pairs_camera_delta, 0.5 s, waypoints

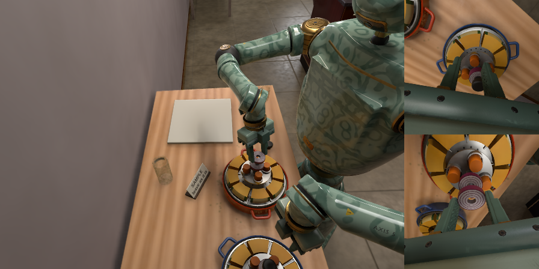R 186 67 818, 20 79 58, 84 -44 32, 45. L 216 258 610, 7 66 75, 32 70 -64, 36. Base. Camera 867, -7 -66 -75

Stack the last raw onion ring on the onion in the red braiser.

R: position x=+1 y=+8 z=+8 rotation rx=-0.1 ry=+0.4 rz=-0.3 grip=-2 | L: position x=+0 y=+0 z=+0 | base forward=+0 left=+0 turn_left=+0.0
